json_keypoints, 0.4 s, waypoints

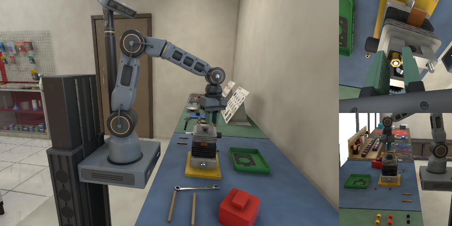R 432 62 230, 0 -1 -100, -88 -48 0, 20. Base. Camera 382 -715 456, -16 96 -25, 99 17 1
{"arm": {"points": [431.8, 62.4, 350.0, 449.6, 71.3, 230.0, 414.3, 52.2, 230.0]}, "base": [0.0, 0.0, 0.000]}

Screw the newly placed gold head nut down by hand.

{"arm": {"points": [431.7, 62.4, 350.0, 434.5, 81.7, 229.9, 429.4, 41.9, 230.1]}}
